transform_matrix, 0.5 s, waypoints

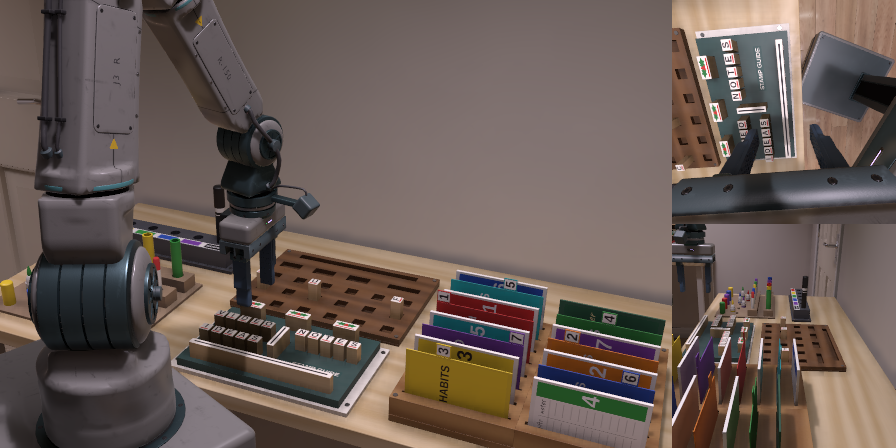R 350 103 970, 0 0 -100, -92 -40 0, 60. Base. Camera -271 -719 1532, 63 66 -41, 73 -69 1
matrix: 0.402 -0.915 0.002 0.350 -0.915 -0.402 0.000 0.103 0.001 -0.001 -1.000 0.970; gripper: 0.060
base: 0.000 0.000 0.000

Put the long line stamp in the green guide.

done
